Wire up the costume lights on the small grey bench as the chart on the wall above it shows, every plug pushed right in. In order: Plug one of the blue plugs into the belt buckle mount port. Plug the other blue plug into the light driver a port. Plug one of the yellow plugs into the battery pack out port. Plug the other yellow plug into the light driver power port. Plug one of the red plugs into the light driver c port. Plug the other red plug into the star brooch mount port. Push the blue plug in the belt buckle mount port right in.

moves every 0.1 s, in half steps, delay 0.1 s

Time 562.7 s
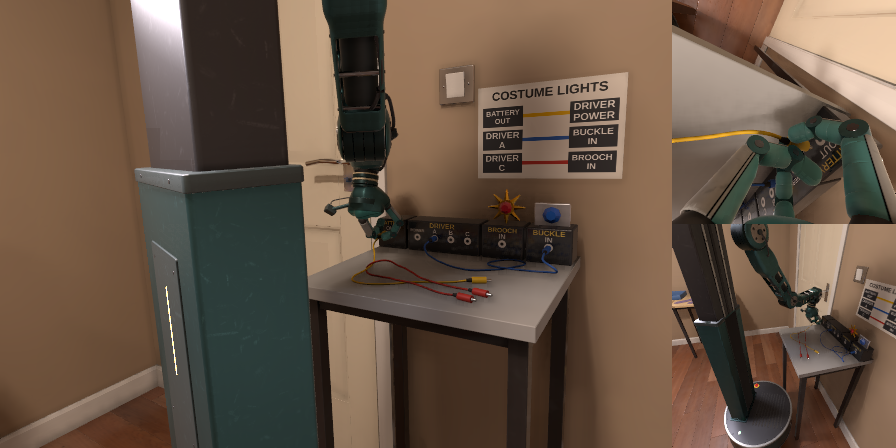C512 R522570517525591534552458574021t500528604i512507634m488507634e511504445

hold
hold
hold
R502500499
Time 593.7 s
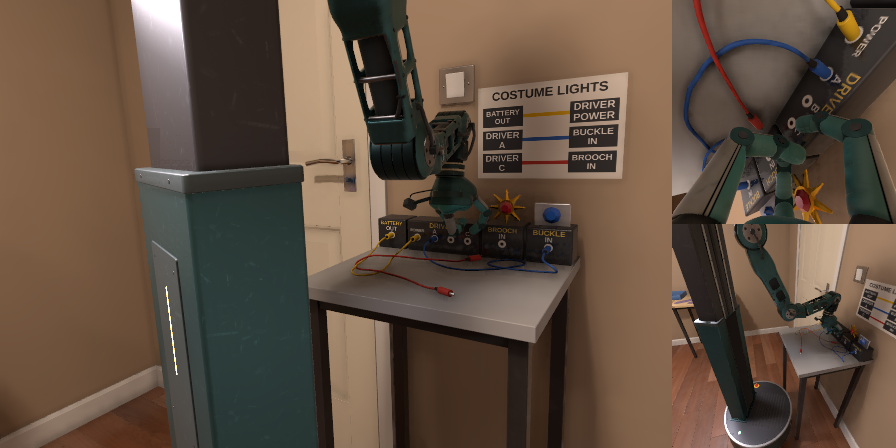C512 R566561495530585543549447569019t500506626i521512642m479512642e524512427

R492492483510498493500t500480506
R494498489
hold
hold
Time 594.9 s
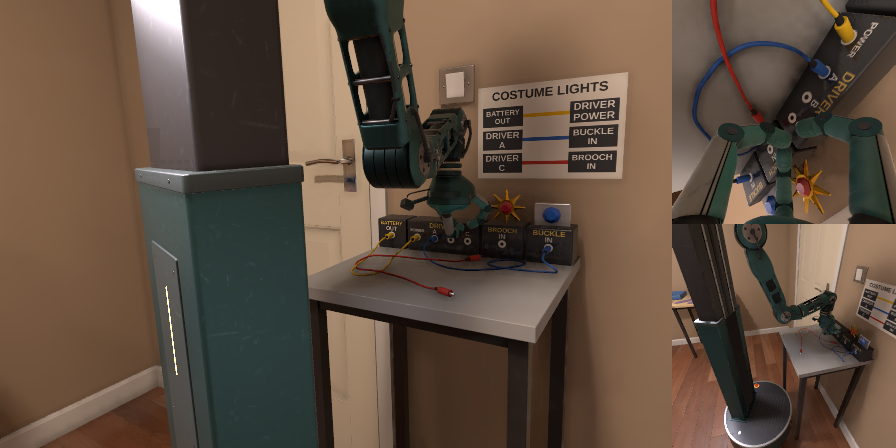C512 R565559493533582547546442567016t500502632i521512636m480512636e521515421

Rt500516484
Rt500514485
Rt500512487
hold
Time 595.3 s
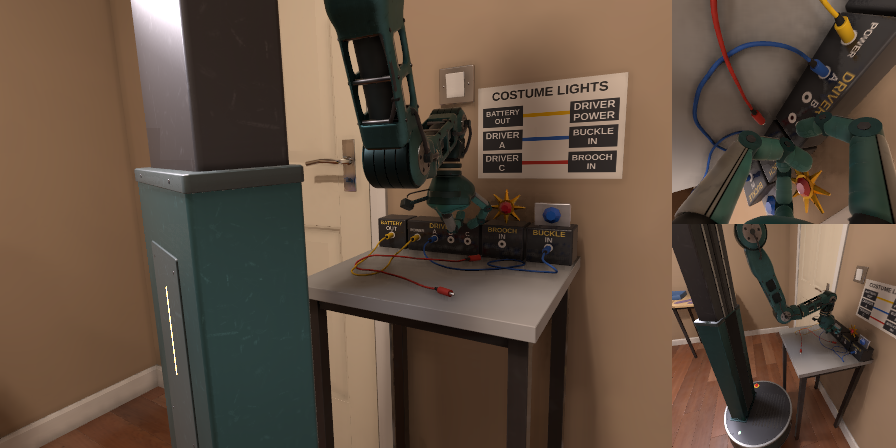C512 R565559493533582547546442567030t500523612i521512636m480512636e521515421

Rt500504496
R500500500500502500500
R500502497500508500500t500501500
R502504496498514501500
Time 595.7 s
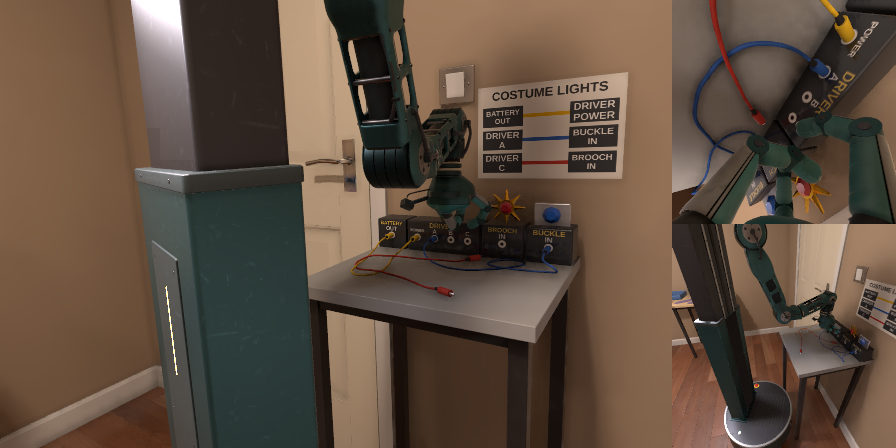C512 R565560493534582547547442567034t500529606i521512636m480512636e521515421

R504508492498524504500
R507510492496532505500
R508510491495536506500
R507510492495536506500
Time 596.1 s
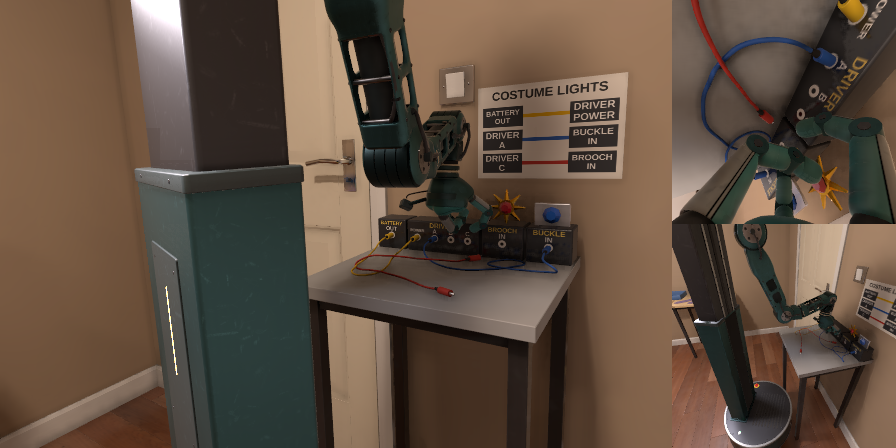C512 R566561491540583538560445558035t500530606i521512636m480512636e521515422

R506510491496536505500
R504510492496532505500
R505506494496524505500
R505504496498516504500
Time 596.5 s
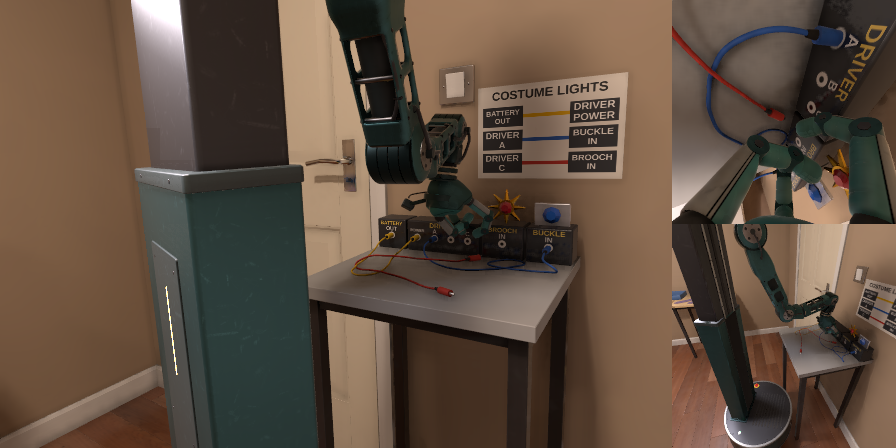C512 R567563489544586526575449543035t500530606i521512636m480512636e523514424

R503504498498510501500
hold
hold
hold
R499516498498504504500
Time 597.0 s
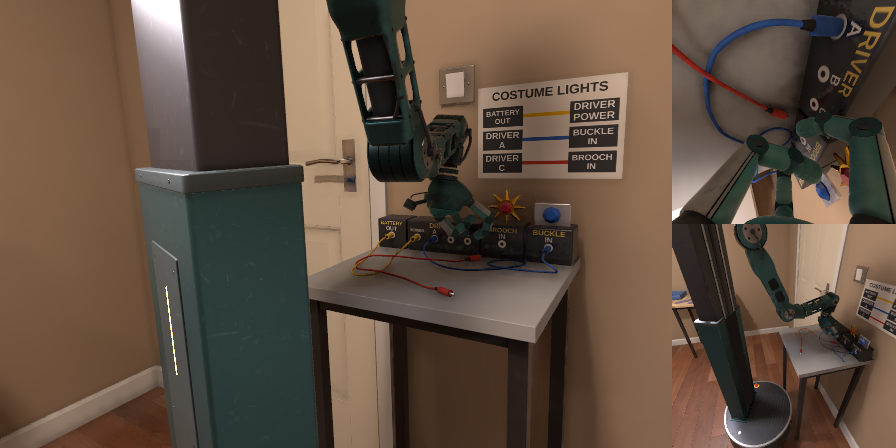C512 R568564488545587522578450538035t500530606i521512636m480512636e523513426

R498534497497510510500
R498548497496512511500
R498552497496510511500
R497544500
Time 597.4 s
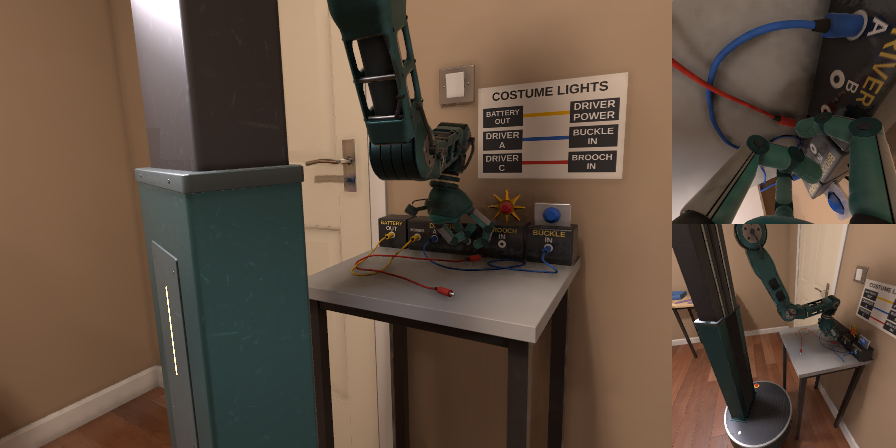C512 R567570488541589518582455535035t500530606i521512636m480512636e524512427

R497526500
R500512500
hold
R500500500
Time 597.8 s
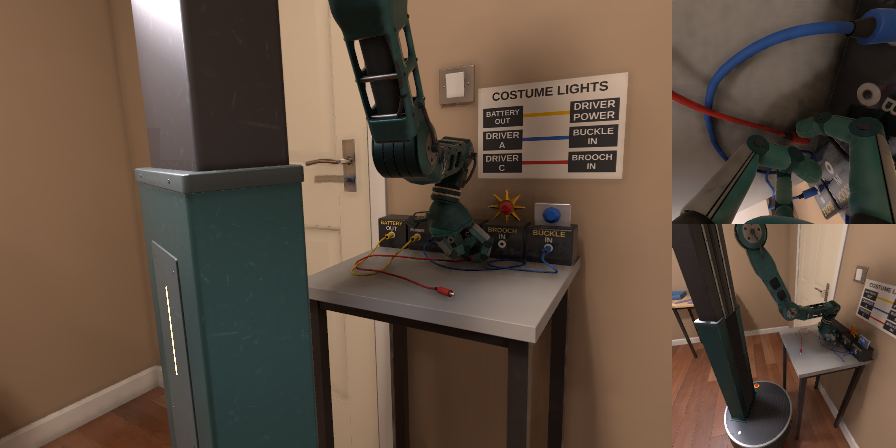C512 R567577487539591516584458534035t500530606i521512636m480512636e525512428

hold
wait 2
Ri493496502m507496502
Ri491495499m509495499
Ri489493494m511493494
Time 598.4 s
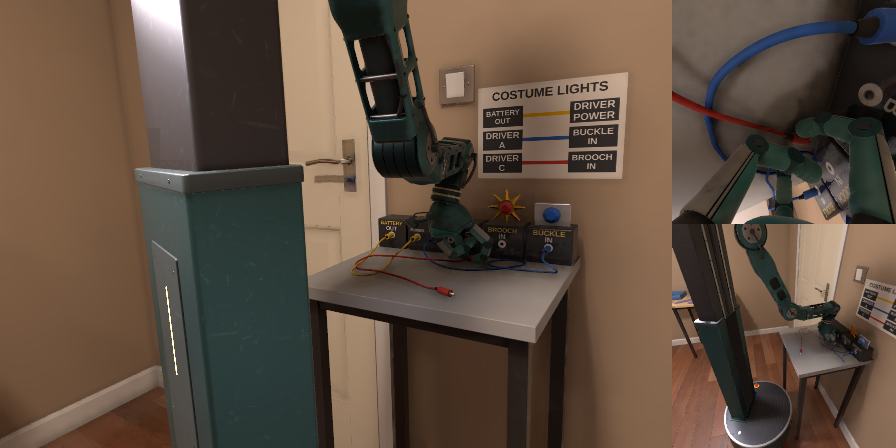C512 R567577487539591516584458534033t500530606i520511637m481511637e525512428

Ri488493490m512493490
Ri488493490m512493490
Ri490494491m511494490
Rt500499498i490494491m511494490
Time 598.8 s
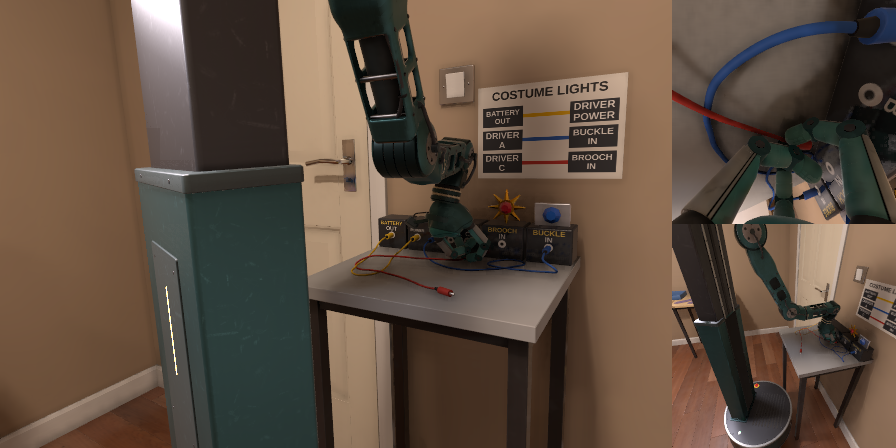C512 R567577487539591516584458534017t500530606i509505632m491505632e525512428

hold
hold
R500492500t500477522i503502506m496502506
R500482500t500455531i509505507m490506507
R500472500t500454526i515509507m484509507
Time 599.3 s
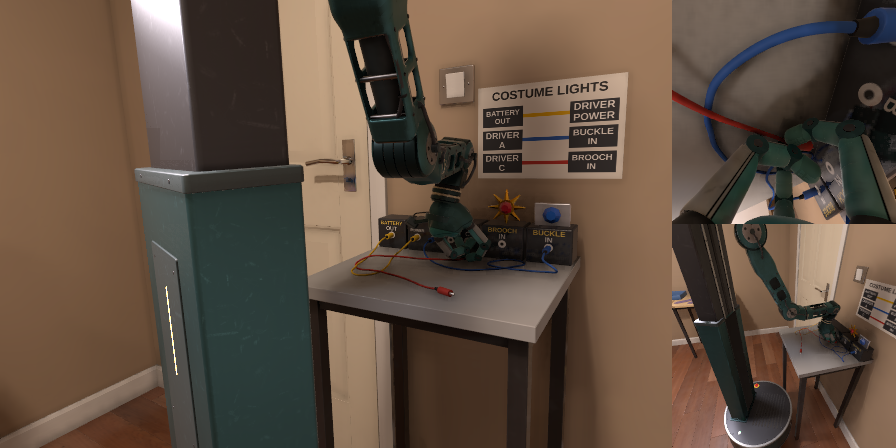C512 R567576488539591516584457534013t500524611i509505632m491505632e525512428

R500466500t500470512i511506502m488507503
R500462500502500496500t500487502i504503499m496503499
R500460500504500492500t500495500m501500498
R500466500503500490500
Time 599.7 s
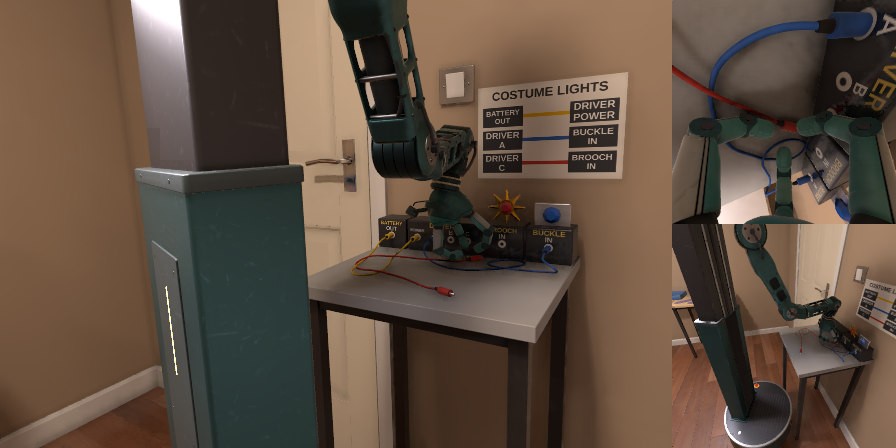C512 R567569488540590517584456533032t500478637i522513638m477513638e525512427

R500474500502500493500
hold
R502496499
hold
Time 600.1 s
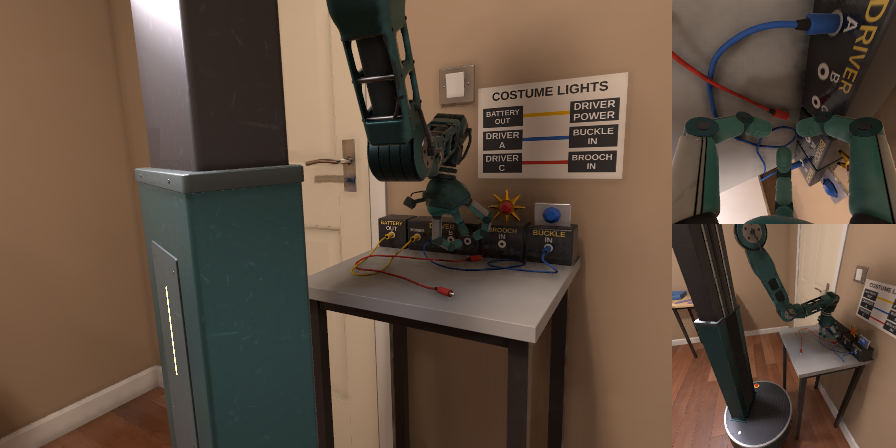C512 R567564488544588519581452532032t500476636i521512637m479512637e523513426

hold
Rt500504506
Rt500507508
Rt500512503
Rt500521490
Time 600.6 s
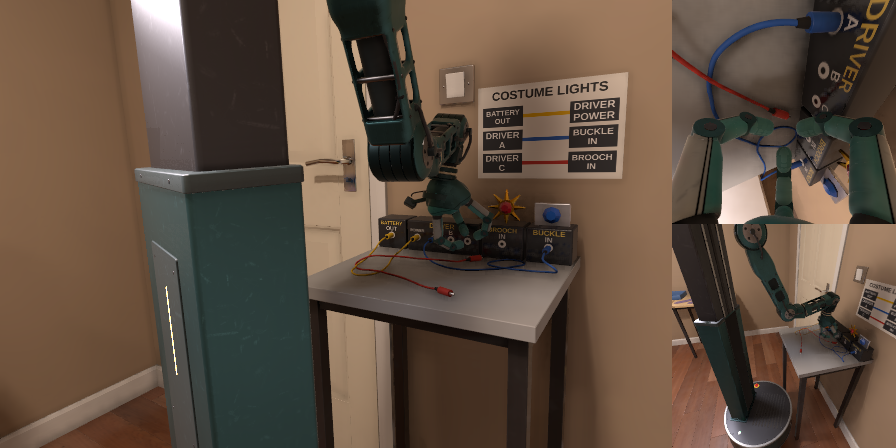C512 R567564488544588518581452532030t500479642i521512637m479512637e523513426

Rt500521489
Rt500520487
Rt500518485
Rt500517484
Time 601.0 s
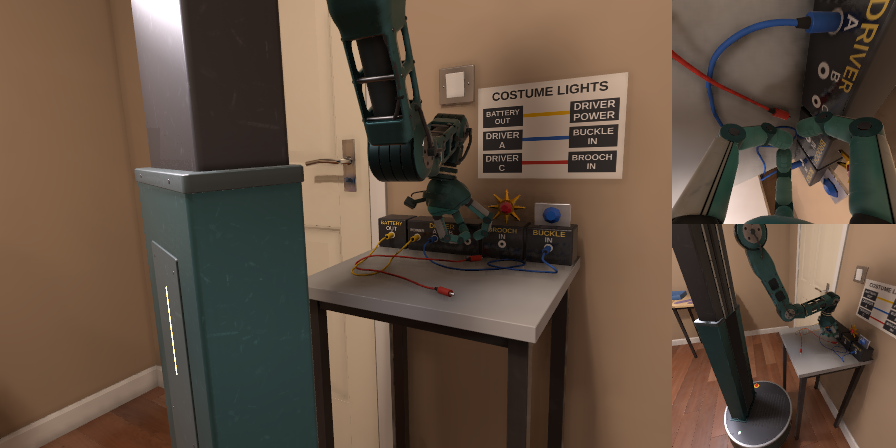C512 R567564488544588518581452532019t500504631i521512637m479512637e523513426

Rt500515484
Rt500513486
Rt500509490
hold
